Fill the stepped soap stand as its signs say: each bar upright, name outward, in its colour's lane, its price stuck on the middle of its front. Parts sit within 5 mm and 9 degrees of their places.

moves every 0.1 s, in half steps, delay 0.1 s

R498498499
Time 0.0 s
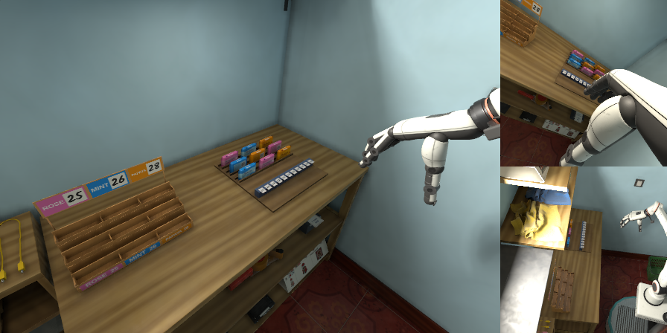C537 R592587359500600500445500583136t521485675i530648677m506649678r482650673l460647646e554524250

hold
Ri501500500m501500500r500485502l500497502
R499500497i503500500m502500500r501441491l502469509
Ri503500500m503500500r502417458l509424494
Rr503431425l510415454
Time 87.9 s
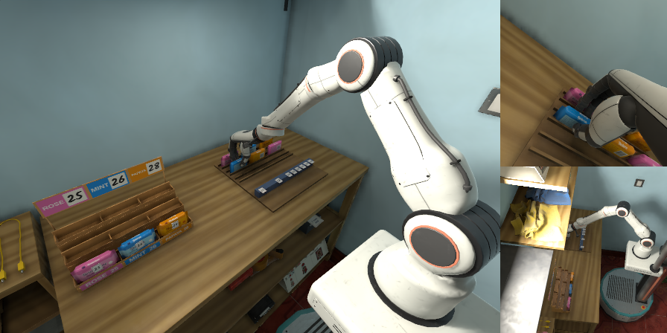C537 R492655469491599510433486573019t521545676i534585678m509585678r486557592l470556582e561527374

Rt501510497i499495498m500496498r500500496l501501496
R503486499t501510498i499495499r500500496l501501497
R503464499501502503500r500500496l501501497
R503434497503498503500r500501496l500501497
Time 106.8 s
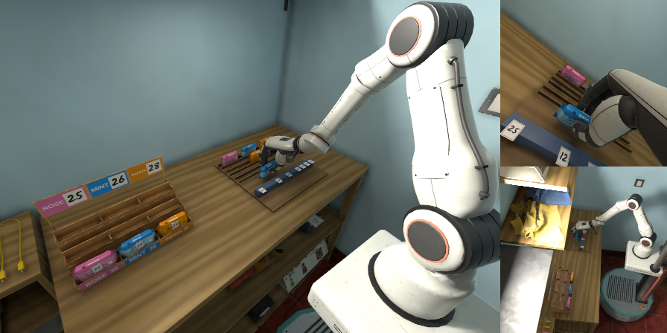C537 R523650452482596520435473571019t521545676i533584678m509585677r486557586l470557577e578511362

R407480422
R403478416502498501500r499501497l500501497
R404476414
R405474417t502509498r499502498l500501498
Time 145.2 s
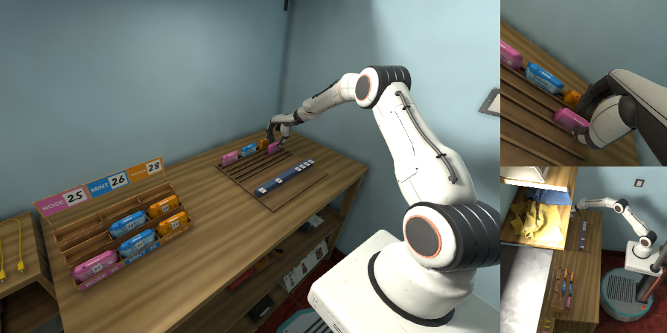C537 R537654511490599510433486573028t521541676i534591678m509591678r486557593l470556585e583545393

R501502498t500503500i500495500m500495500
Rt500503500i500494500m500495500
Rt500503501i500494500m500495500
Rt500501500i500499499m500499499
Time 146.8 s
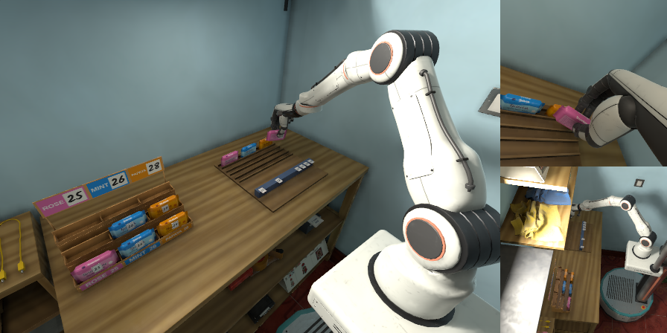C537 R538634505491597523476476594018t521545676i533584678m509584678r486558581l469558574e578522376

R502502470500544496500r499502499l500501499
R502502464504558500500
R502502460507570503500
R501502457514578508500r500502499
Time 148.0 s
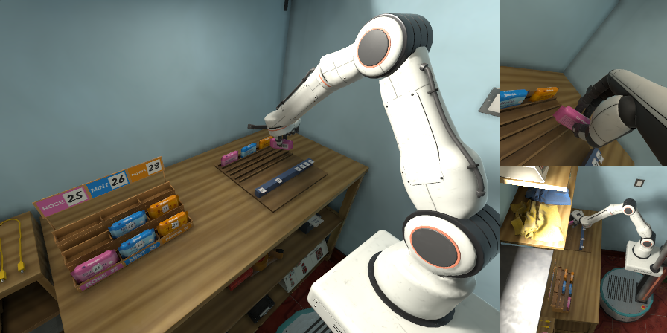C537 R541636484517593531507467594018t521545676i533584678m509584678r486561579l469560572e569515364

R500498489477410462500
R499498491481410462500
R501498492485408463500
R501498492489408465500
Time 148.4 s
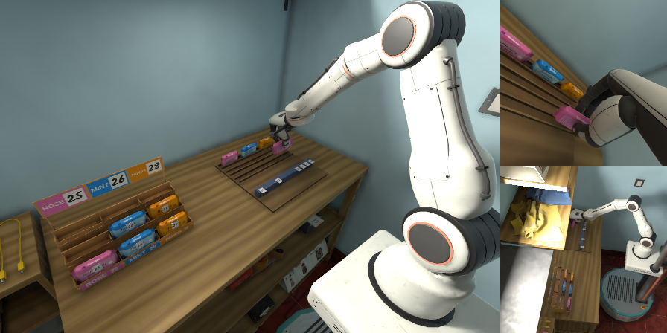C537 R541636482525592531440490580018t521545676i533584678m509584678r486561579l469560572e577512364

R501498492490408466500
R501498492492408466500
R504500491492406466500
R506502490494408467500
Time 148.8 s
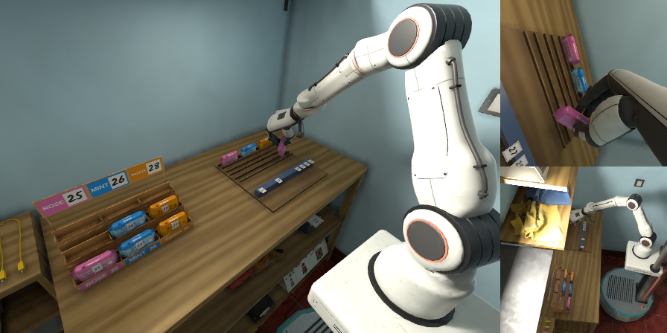C537 R541636481524587543404516522018t521545676i533584678m509584678r486561579l469560572e580515368

R508502492494406467500
R508502492494406467500
R509502493494408467500
R509502495493408469500
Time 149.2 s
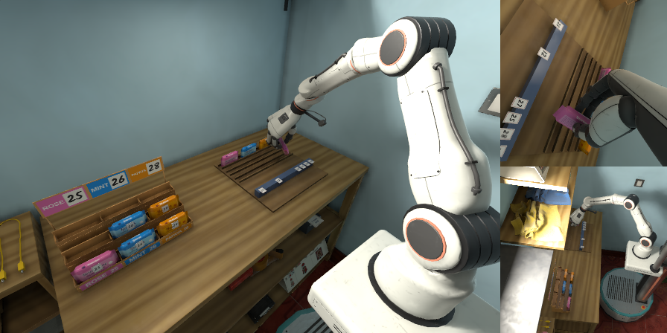C537 R541636480510584554419538456018t521545676i533584678m509584678r486561579l469560572e580521375

R508500497493406469500
R508500497492406468500
R508500497488406467500
R506500500487408464500
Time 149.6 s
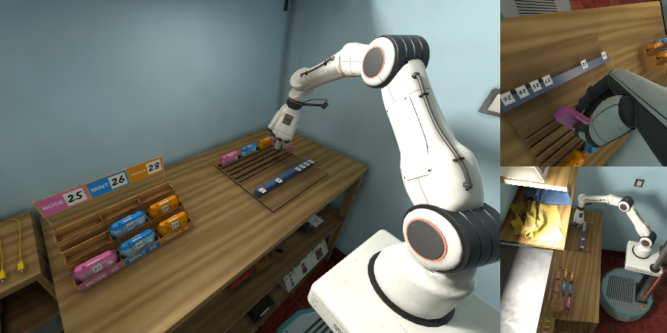C537 R541636479491586550477547415018t521545676i533584678m509584678r486561579l469560572e575531383

R504500502485410463500
R502500501482410464500
R501500503479410461500
R499500502476414458500
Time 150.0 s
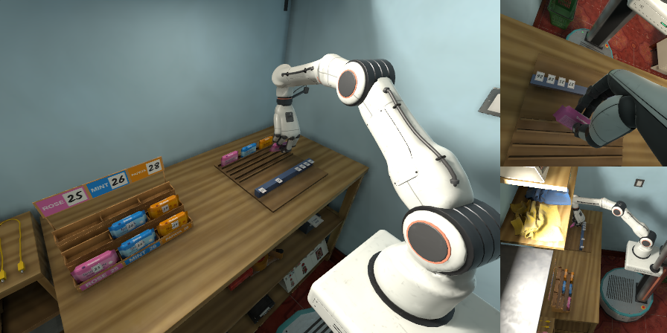C537 R542637478485594530548533419018t521545676i533584678m509584678r486561579l469560572e565545389

R496502500473418456500
R496502500472420454500
R494504500470426453500
R496508494476452464500
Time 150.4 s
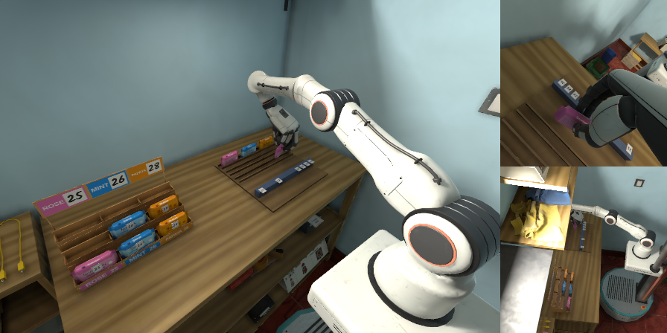C537 R542637477509600502594492467018t521545676i533584678m509584678r486561579l469560572e552567391

R504518484489488485500
R514520482502524505500
R516520483511552520500
R514524486514566528500
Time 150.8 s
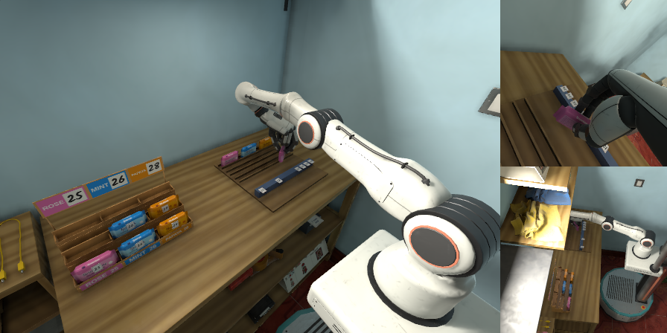C537 R543641474511599499592489462018t521545676i533584678m509584678r486561579l469560572e553573392

R512538486511566526500
R512548486506556522500
R508534490501534513500
R504508495
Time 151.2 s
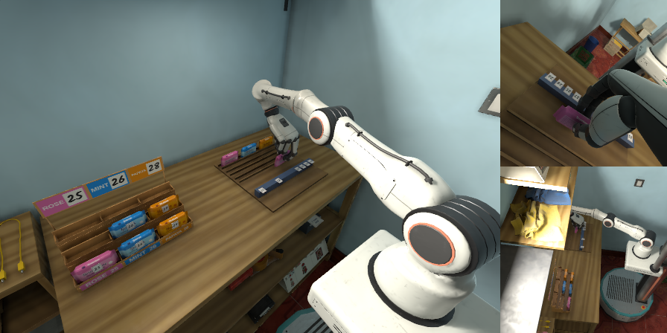C537 R544650472495600505567507426018t521545676i533584678m509584678r486561579l469560572e560571395

hold
hold
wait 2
R503498497
R504498495
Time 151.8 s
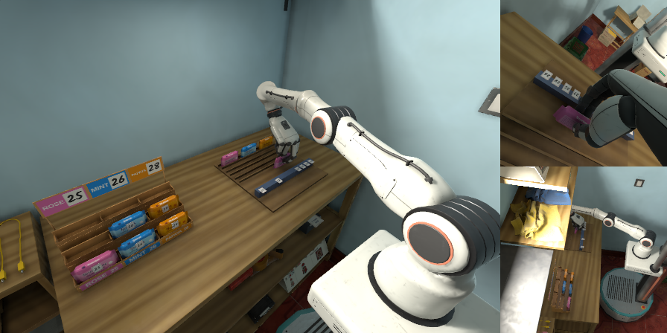C537 R544650472494600505565507425018t521545676i533584678m509584678r486561579l469560572e561571396

hold
hold
hold
R502518496500498500500t500507499i500497499m500497499
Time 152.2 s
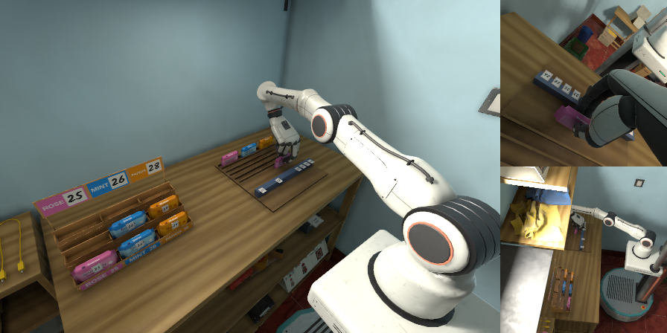C537 R544650472494600505565507425018t521545676i533584678m509584678r486561579l469560572e561570396

R501534498501494498500t500502500i500499500m500499500
R501526498t500499500i500501500m500501500
Ri500502500m500501500
Rt500498500i500502500m500502500
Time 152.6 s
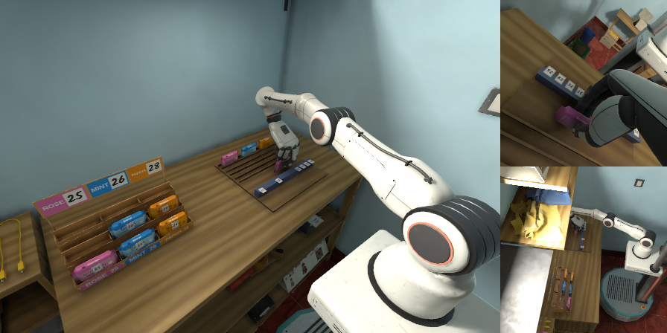C537 R544655472495600504567507426021t521544677i533585678m509585678r486561579l469560572e560572396

R502498496t500498500i500503500m500503500
Rt500495500i500506500m500506500r500499502l500499502
Ri500506500m500506500r500500505l500500504
R501498498r500497508l501498505
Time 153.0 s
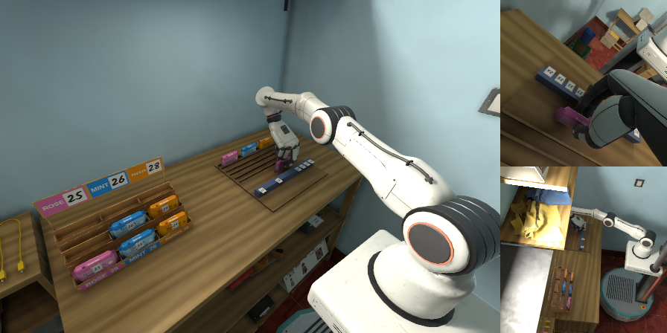C537 R544655472495600505567507427029t521540676i533590678m509590678r486561581l468559574e560571395

Rr500499504l502497508
R501492498r500496506l501497506
R499474497500498500500t500501500r500498507l501499505
R499456497499504502500t500504500i500495500m500495500l501499503
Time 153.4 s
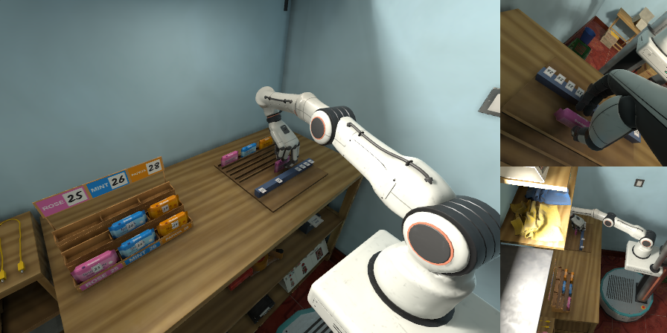C537 R544654472495600505568507427033t521538676i533593678m509593678r486557589l469556582e560571395

R505454498499534517500t500510500i500494500m500494500
R514464497497566529500i500494500m500494500
R520476498491584533500t500504500i500495500m500495500
R519486497487590531500t500499500i500499500m500499500
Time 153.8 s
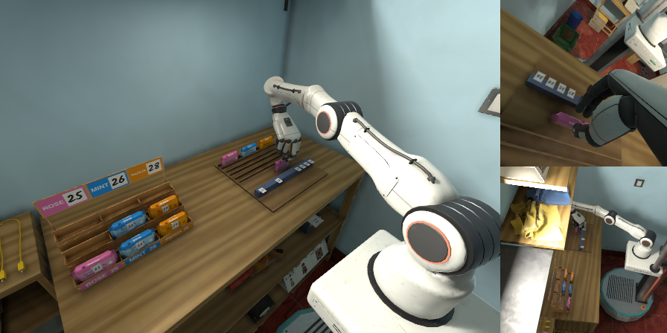C537 R545645473481598508531513406017t521548676i534586678m509586678r486557593l470555584e570567398

R518492494484592524500t501503499i500497499m500497499r500501499l500500499
R518490494483596515500t500502500m500499499r500501500l500500501
R516492494483596510500m500498499l500501500
R516494492482594512500t500504499i500497499m499497499r500500497l500501498
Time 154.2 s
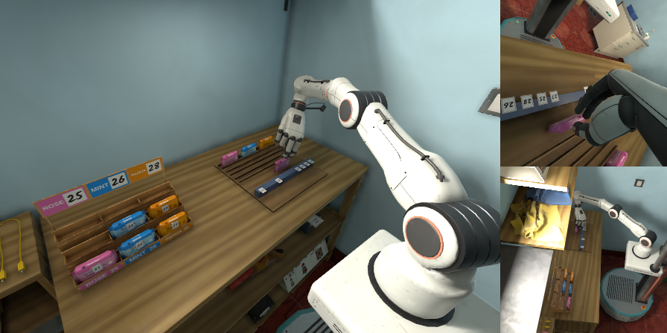C537 R547644473477597512469504405013t521549676i534583678m509584677r486557593l470555584e583554397

R521496491480594518500t501508498i499495499m499495499r500500496l501501496
R525498493480592526500t500499501i500502501m500501501r500500501l501499501
R526500494484586539500i500503501l500500502
R528502490485582550500
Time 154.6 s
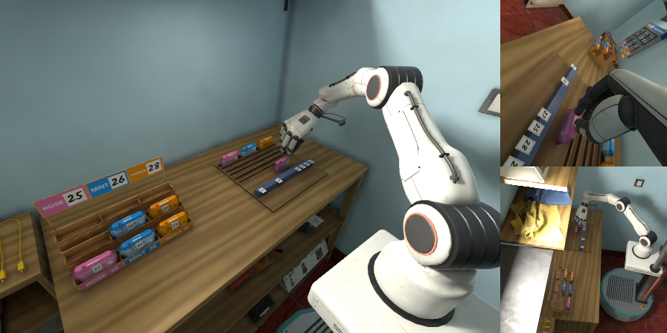C537 R551643472469594515414480453011t521550677i533583678m509583678r486557593l470555584e596538391

R528504490487582553500t500499500r500500501l500500501
R528508490487580551500
R531512487486578548500
R534516486488574545500
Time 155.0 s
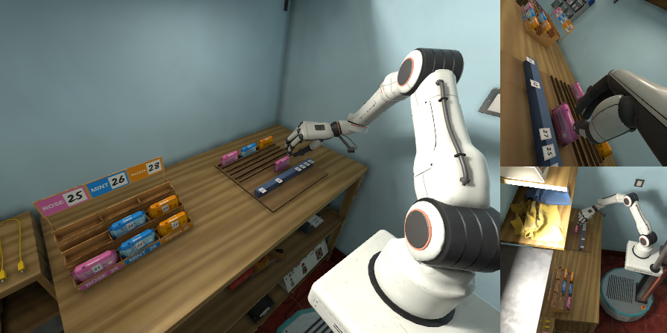C537 R555643471451583529414448503013t521549677i533584678m509584678r486557594l469556585e606531385

R538524486489570541500
R543530485492566536500
R538530488494552524500
R526524489496534514500
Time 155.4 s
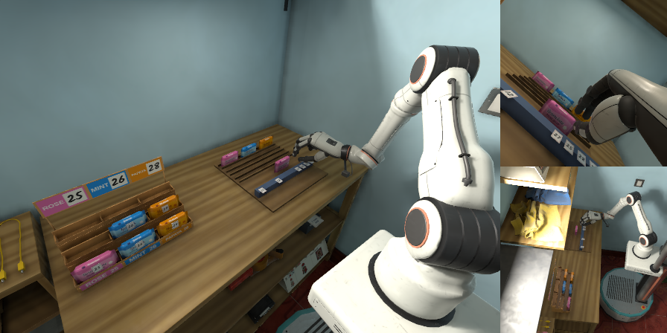C537 R564648470450570550447429547013t521549677i533584678m509584678r486557594l470555585e609532385

R514514493500518506500
R504504495
hold
hold
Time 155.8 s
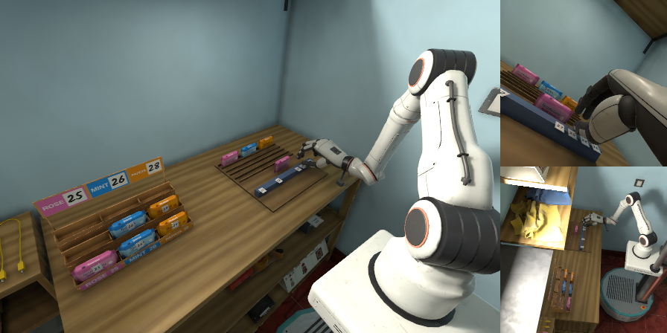C537 R566650469452569554454428551013t521549677i533584678m509584678r486557594l470555585e609533385

hold
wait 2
R498498499
hold
hold
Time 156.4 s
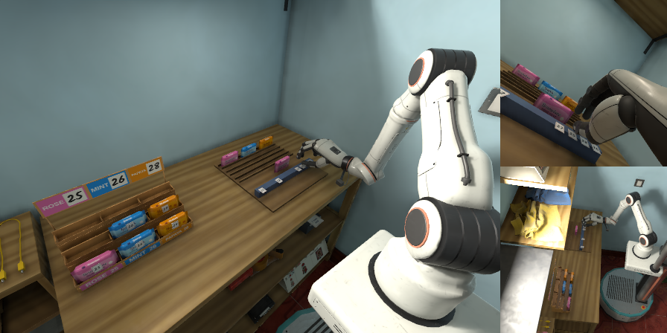C537 R566650469452569554453428551013t521549677i533584678m509584678r486557594l470555585e609533385

hold
R512500488505500504500
R523504477510500508500
R530516469515500515500
R530526469520500519500
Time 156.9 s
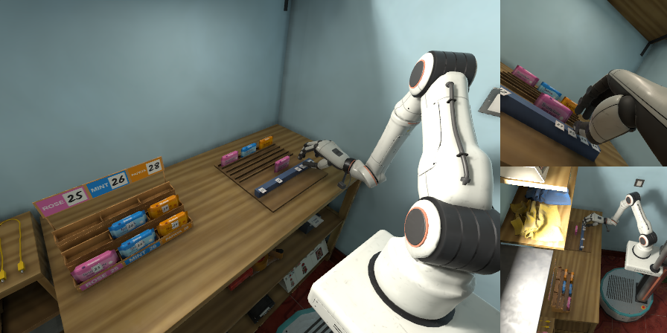C537 R569650467449565557456424547013t521549677i533584678m509584678r486557594l470555585e613537388

R521534476518498518500
R510536487515498515500
R499530497510500508500
R491518505503502503500
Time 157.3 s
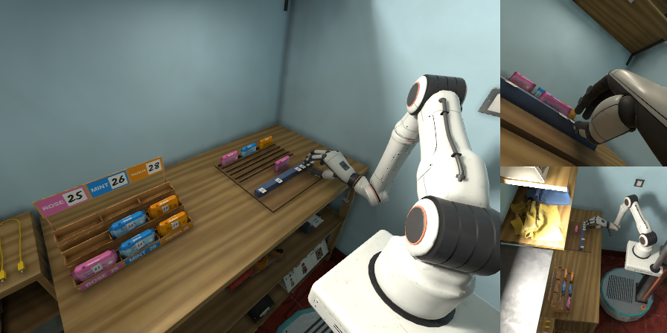C537 R572658463442550564466413537013t521549677i533584678m509584678r486557594l470555585e619552394

R488508508
R489502511500500500500
R493500506
hold
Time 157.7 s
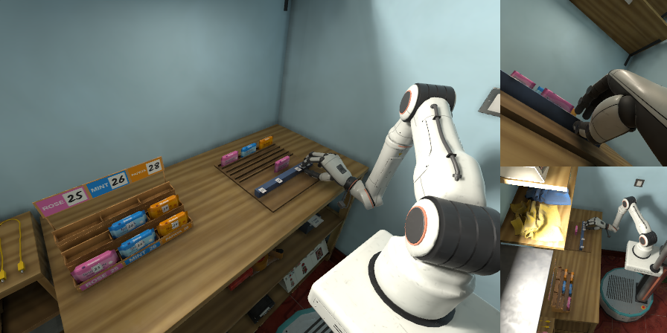C537 R570659465442550565466413537013t521549677i533584678m509584678r486557594l470555585e617554395

hold
Rt500505500i500496500m500495500
hold
Rt500505500i500495500m500494500
Rt500505500i500495500m500494500
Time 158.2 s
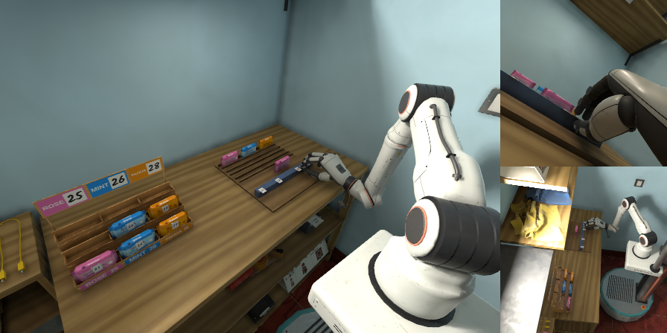C537 R570659465442550565466413537005t521553677i533580678m509579678r486557594l470555585e617554395

Rt500499500i500495500m500495500
Ri500495500m500499500
Rt500505498i500500499m500498498l501500499
Rt501509498i499499499m500497498r500500497l501500497
